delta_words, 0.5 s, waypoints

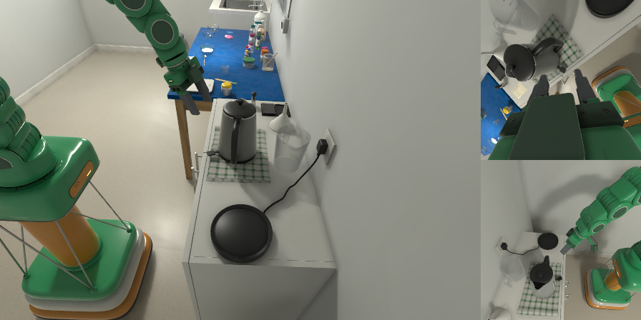R -97 362 624, 39 92 3, -49 23 -84, 53. Camera 641, 4 68 73, 100 -5 0

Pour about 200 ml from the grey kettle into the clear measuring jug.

R right 35 down 92 near 10 tipnear 16 ccw 20 tipright 9
